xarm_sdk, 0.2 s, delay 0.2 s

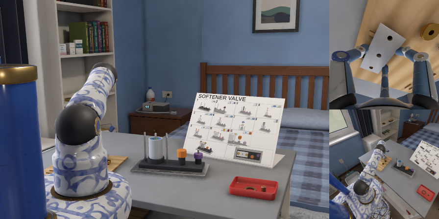R 566 344 27, 0 0 -100, -99 -16 0, 62, tips 0 -46 147, 29 20 146, -29 20 146. Base. Camera -643 -573 510, 89 42 -19, 42 -91 -2
arm.set_servo_cartesian([565.8, 343.7, 27.1, 180.0, 0.0, -81.0])
arm.set_gripper_position(371)
arm.move_thumb(0.0, -46.5, 146.6)
arm.move_index(29.1, 19.9, 145.6)
arm.move_middle(-29.0, 20.0, 145.6)
base.move(0.0, 0.0, 0.0)

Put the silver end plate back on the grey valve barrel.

arm.set_servo_cartesian([567.6, 304.6, 81.6, 180.0, 0.0, -81.0])
arm.set_gripper_position(280)
arm.move_thumb(0.0, -28.5, 143.6)
arm.move_index(26.1, 6.6, 142.9)
arm.move_middle(-25.2, 5.6, 143.0)
